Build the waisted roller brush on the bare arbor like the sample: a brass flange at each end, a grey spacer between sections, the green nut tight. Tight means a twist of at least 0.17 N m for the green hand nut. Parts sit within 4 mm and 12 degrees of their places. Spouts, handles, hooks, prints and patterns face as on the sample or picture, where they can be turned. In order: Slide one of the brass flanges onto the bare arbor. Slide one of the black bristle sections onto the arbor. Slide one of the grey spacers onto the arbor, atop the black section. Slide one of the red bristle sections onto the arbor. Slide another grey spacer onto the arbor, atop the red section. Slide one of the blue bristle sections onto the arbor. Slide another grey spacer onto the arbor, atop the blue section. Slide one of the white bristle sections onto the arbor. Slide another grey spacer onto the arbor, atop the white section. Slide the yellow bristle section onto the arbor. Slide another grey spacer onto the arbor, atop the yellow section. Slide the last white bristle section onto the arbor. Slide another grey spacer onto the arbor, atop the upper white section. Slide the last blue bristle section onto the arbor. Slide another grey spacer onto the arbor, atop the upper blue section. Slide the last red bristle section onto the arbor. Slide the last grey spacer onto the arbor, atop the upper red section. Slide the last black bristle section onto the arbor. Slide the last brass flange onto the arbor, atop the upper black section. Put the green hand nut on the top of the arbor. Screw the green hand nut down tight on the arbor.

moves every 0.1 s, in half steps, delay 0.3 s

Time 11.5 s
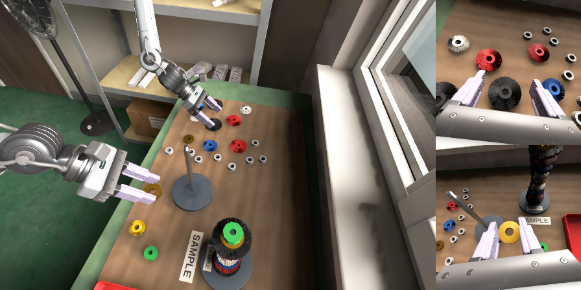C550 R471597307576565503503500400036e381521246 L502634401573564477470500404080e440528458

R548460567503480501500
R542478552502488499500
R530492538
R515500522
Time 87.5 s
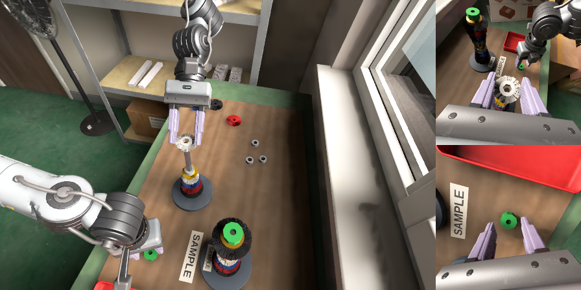C550 R462637284500600500403500475045e383540299 L485584325494564424400500508044e483518451

L500536500
L500544500
L500554500
L500560500
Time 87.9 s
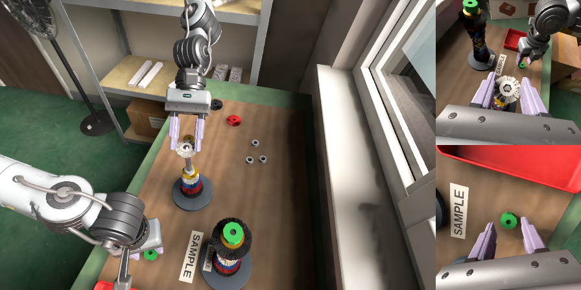C550 R462637284500600500403500475045e383540299 L485590325494564424400500508044e482520450

L500560500
L500552500501498502515
L500534500
L500514500500500500500
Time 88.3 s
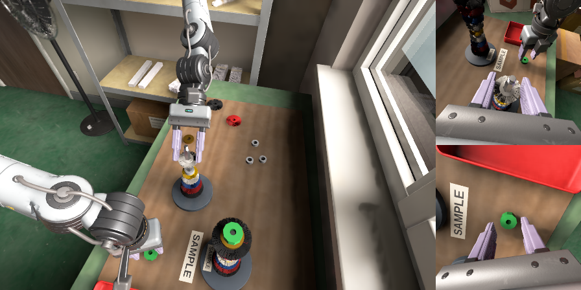C550 R462637284500600500403500475045e383540299 L485601325494564424400500508044e479523446

L500504500
hold
L500500500
hold
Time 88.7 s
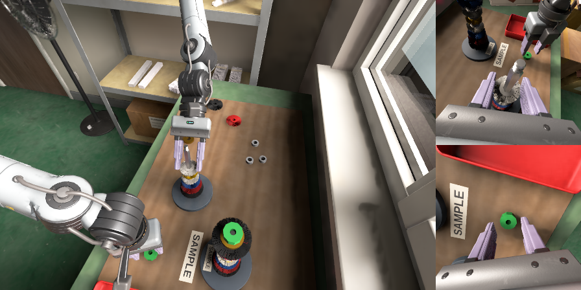C550 R462637284500600500403500475045e383540299 L485609325494564424400500508044e478525443

hold
hold
L504494520
L511488543500498500479
L533490562500490500500
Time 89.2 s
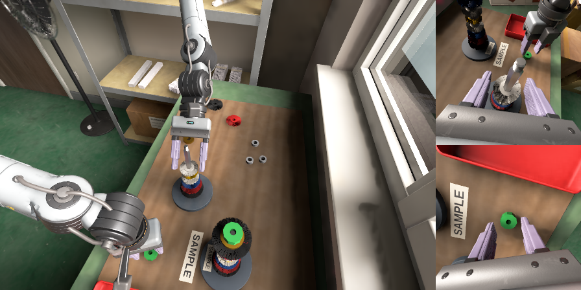C550 R462637284500600500403500475045e383540299 L485609325494564424400500508059e478525443

L558498565500482500500
L576512556500476500500
L588524545500468500500
L594532538500466500500
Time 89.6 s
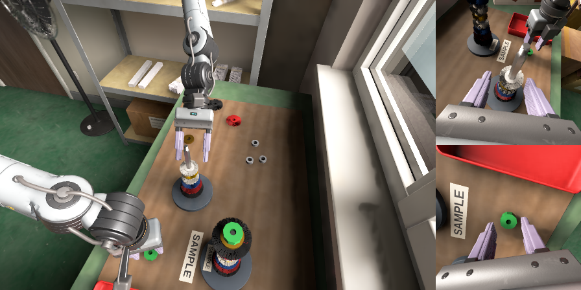C550 R462637284500600501403500475045e383540299 L488607333496564423400500504059e478522450

L596536536500466500500
L594540532499466498500
L592542531501466497500
L590544531502466499500
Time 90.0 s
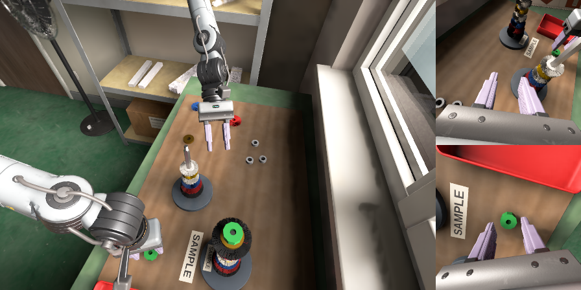C550 R462637284500600500403500475045e383540299 L507612344513564424402499483038e477521453

L590546533500466500500
L585550531500466500500
L576552528502470499500
L556546521502480499500
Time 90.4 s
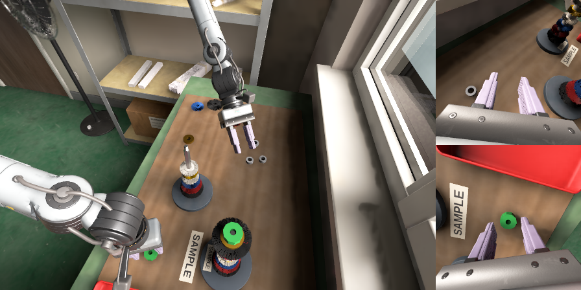C550 R462637284500600500403500475045e383540299 L528621351532564430409500458038e476525447

L534538515500488500500
L514524508
hold
hold
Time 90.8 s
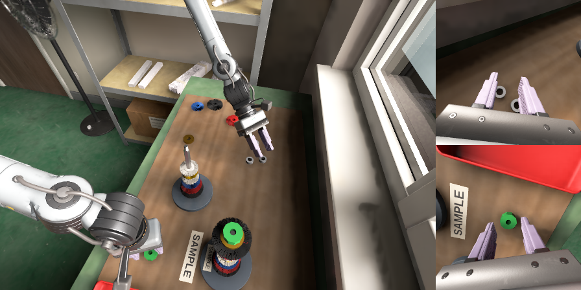C550 R462637284500600500403500475045e383540299 L544632357546564439420500440038e476529434

hold
L500514500
L500526500
L499530498
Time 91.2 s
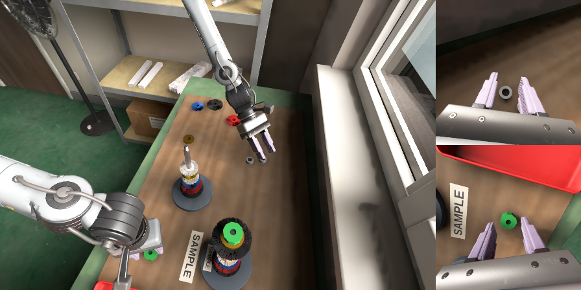C550 R462637284500600500403500475045e383540299 L546635358547564439421500438038e476530430

L500530500502500499477
L500520500
L499510498500500500500
L498504501
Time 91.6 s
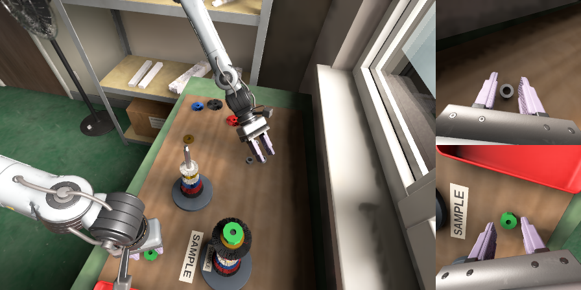C550 R462637284500600500403500475045e383540299 L546639358547564439421500439038e476531424

hold
hold
hold
hold
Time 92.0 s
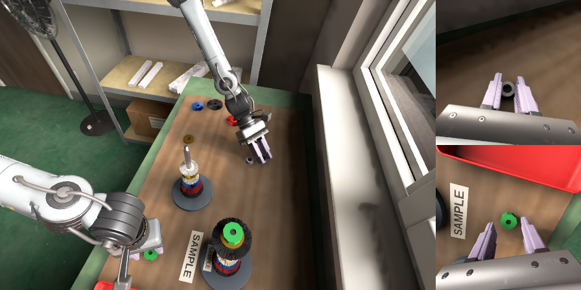C550 R462637284500600500403500475045e383540299 L546642358547564440421500439024e477532418

hold
L497478497
L489454494
L472432489500502500500e480490602
L454418477
L444414468498504501500
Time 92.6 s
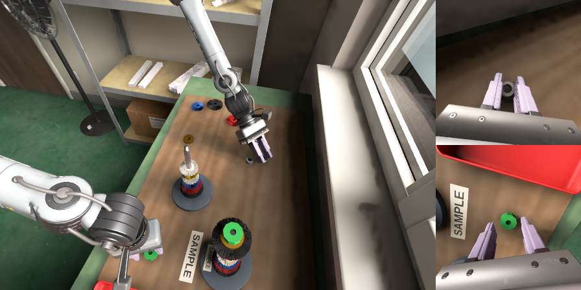C550 R462637284500600500403500475045e383540299 L545639357547564440421500438024e476532422

L440416463498506501500
L438420462
L433424462499504498500
L432426462499506498500
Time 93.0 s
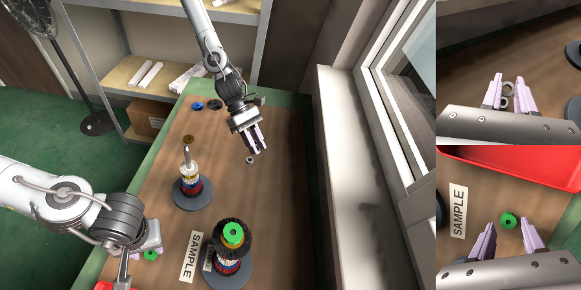C550 R462637284500600501403500475045e383540299 L535622353546565439420500440024e472528443

L431426461
L431428461498504501500
L428432459498504501500
L426434460500504500500
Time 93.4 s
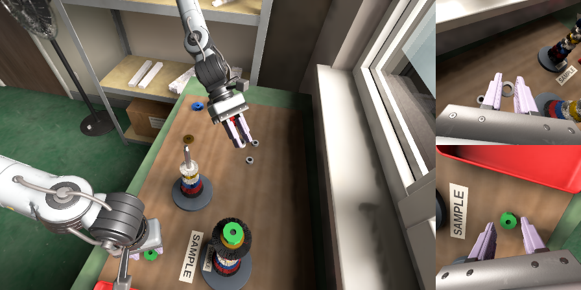C550 R462637284500600501403500475045e383540299 L520605345544564437418501443024e469525452

L423440457500504500500
L420450456500504500500
L421460458500504500500
L434476464
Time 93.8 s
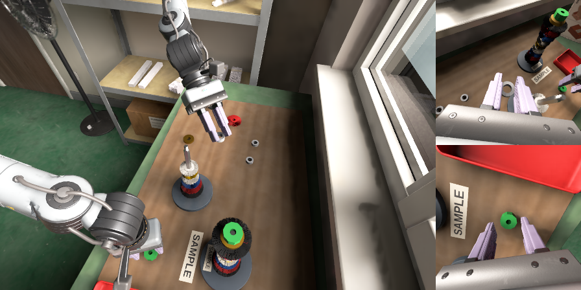C550 R462637284500600500403500475045e383540299 L504590336542564436416500445024e466525455

L451494474
L475500486
L494500496
hold
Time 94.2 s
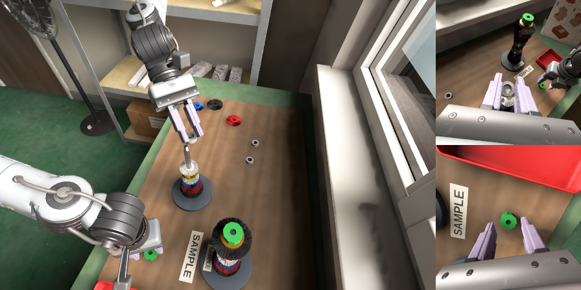C550 R462637284500600500403500475045e383540299 L488583328540565435415500447024e460529452

hold
L500506496
L503514490
L502520493e492508490
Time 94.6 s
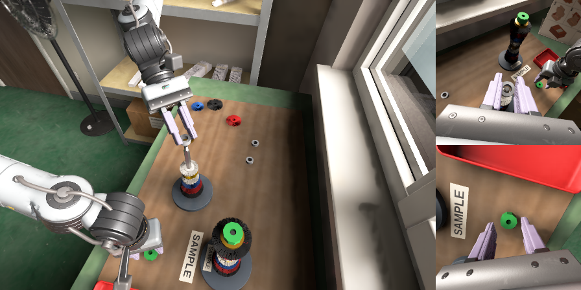C550 R462637284500600500403500475045e383540299 L486583327541564435415500447024e458530450

L501522497
L498524501
L500528500
L500544500
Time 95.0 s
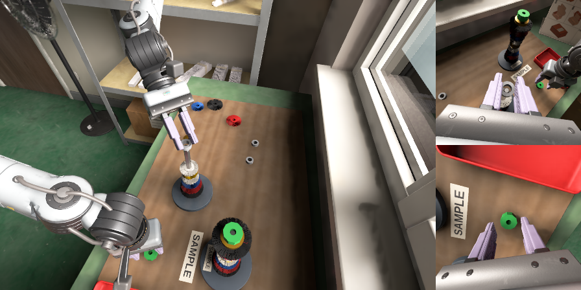C550 R462637284500600500403500475045e383540299 L487586326541564435415500447024e458531448

L500560500
L500570500
L500568500500500500514
L500544500
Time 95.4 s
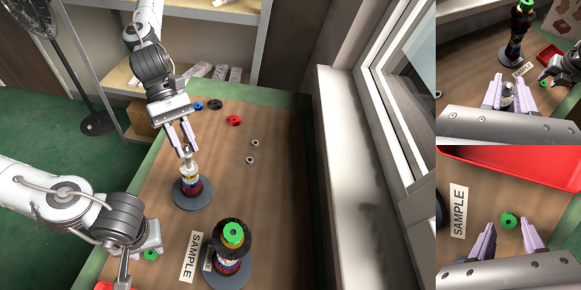C550 R462637284500600500403500475045e383540299 L487594326541564435415500447024e457532447

L500518500
L501506502
L501502502
hold
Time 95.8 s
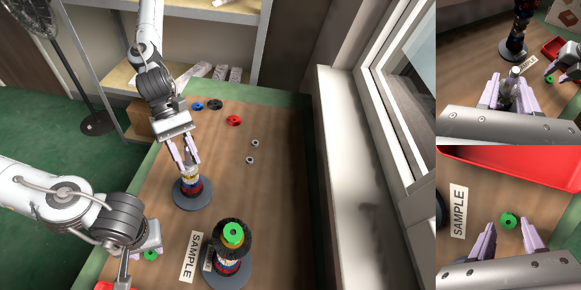C550 R462637284500600500403500475045e383540299 L487606325541564435415500447038e455534443

hold
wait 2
L493492520
L486486546500500500527
L489494577500498500500
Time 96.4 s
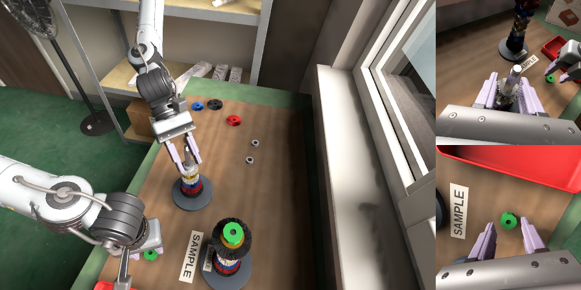C550 R462637284500600500403500475045e383540299 L487606326541564435415500447038e455534442

L498504598500496500500
L503514606500494500500
L505520606498492501500
L502526604498490501500
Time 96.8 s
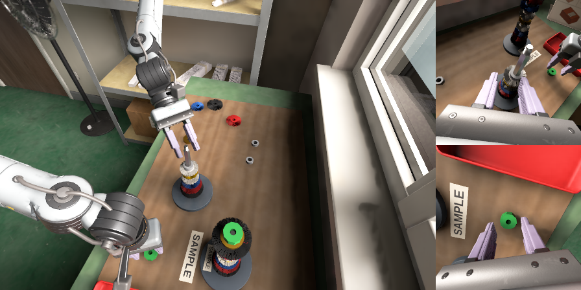C550 R462637284500600500403500475045e383540299 L485605338541565436416500446038e455531451

L503528606500490500500
L500530605502490499500
L502530604500490500500
L500532605500490500500
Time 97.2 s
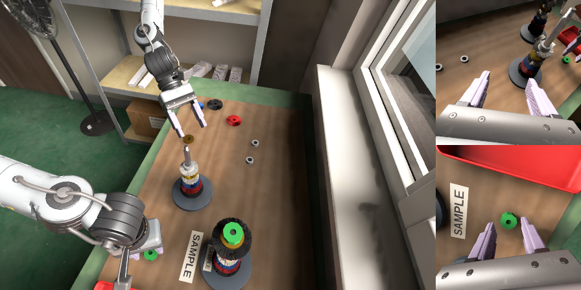C550 R462637284500600501403500475045e383540299 L486610361545564438419499441065e454522465

L500534605500490500500
L500536603500490500500
L500536603500490500500
L498536604500490500500
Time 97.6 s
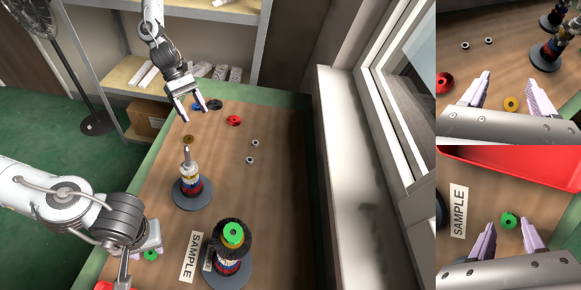C550 R462637284500600501403500475045e383540299 L486616385549565442424500435065e452515473

L497538602502490499500
L495540597502490499500
L495542590500490500500
L494540571
